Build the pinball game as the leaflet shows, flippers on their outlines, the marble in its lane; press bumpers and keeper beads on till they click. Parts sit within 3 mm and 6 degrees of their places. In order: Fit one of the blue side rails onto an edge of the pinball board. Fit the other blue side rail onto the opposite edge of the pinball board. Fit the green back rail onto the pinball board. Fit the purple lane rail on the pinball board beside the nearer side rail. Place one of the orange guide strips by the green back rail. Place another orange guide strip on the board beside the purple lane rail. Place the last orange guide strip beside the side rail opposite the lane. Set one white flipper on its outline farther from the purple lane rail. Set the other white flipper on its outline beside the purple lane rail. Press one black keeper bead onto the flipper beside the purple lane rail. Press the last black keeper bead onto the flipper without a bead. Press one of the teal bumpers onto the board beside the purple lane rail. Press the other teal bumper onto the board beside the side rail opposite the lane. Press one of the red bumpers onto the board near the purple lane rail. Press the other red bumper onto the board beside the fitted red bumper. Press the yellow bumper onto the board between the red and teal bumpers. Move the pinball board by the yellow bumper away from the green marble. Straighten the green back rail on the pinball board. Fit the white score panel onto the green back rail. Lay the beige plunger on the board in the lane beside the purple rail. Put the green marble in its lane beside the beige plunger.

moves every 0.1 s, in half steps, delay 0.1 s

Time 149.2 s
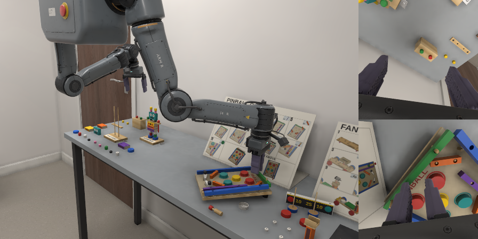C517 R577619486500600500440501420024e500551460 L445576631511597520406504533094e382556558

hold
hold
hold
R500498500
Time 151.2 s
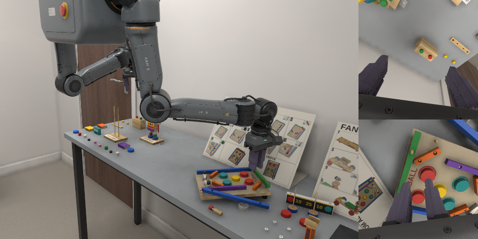C517 R573614482499600504416502446024e484555469 L444575631510597520406503533094e382556558

R485498486502534504500
R468498473506570506500e465504506
R460498465507588507500e461504506
R460500465508590510500e467502508
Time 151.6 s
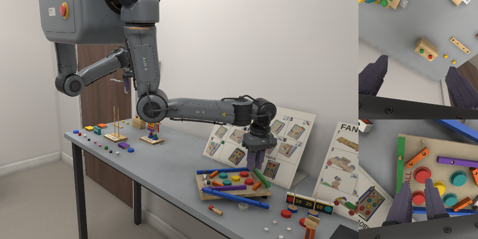C517 R570613479499600507405501470021e480556471 L445576631511597520406503533094e382556558

R463500465506590513500e475500510
R462502462505590515500e477500507
R461504464504588517500
R462504467505588518500
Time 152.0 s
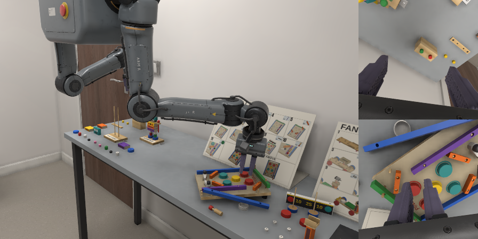C517 R561613471497599514408492539021e473556473 L444576631511597520406503533094e382556558

R462506467505588518500
R462508467504588519500
R462510467504586524500
R464512468504584524500
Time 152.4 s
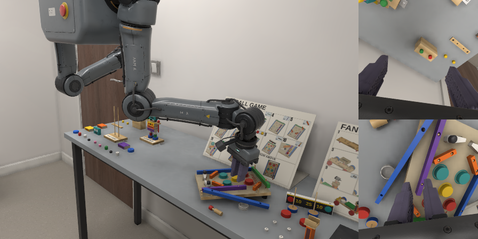C517 R552615463496598521456479587021e470556475 L444576631510597520406503533094e382556558

R468514473502572520500
R471516482503558518500
R480518490501538513500
R490516496500520507500
